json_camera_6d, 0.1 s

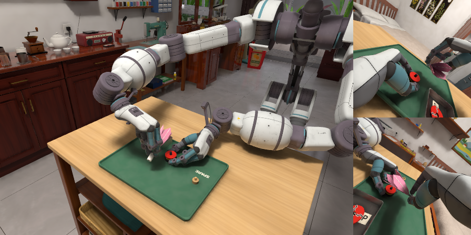R -84 113 743, 18 93 33, 75 9 -65, 0, tips 22 44 152, 24 74 154, 9 56 79. L -13 144 813, -90 42 12, -12 -49 86, 20, tips 25 -29 153, 24 -84 155, 9 -56 78. Camera 548, 3 -87 -50
{"right": {"position": [-0.084, 0.113, 0.743], "rotation": [0.632, -0.366, 0.683, 0.754, 0.088, -0.650], "gripper": 0.000, "thumb": [0.022, 0.044, 0.152], "index": [0.024, 0.074, 0.154], "middle": [0.009, 0.056, 0.079]}, "left": {"position": [-0.013, 0.144, 0.813], "rotation": [-0.417, -0.765, -0.491, -0.116, -0.491, 0.864], "gripper": 0.020, "thumb": [0.025, -0.029, 0.153], "index": [0.024, -0.084, 0.155], "middle": [0.009, -0.056, 0.078]}}

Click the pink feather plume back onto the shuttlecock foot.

{"right": {"position": [-0.079, 0.110, 0.747], "rotation": [0.707, -0.436, 0.557, 0.655, 0.106, -0.748], "gripper": 0.000, "thumb": [0.023, 0.058, 0.148], "index": [0.026, 0.061, 0.150], "middle": [0.009, 0.056, 0.079]}, "left": {"position": [-0.014, 0.151, 0.816], "rotation": [-0.426, -0.756, -0.496, -0.116, -0.499, 0.859], "gripper": 0.005, "thumb": [0.029, -0.076, 0.134], "index": [0.032, -0.038, 0.133], "middle": [0.009, -0.056, 0.078]}}
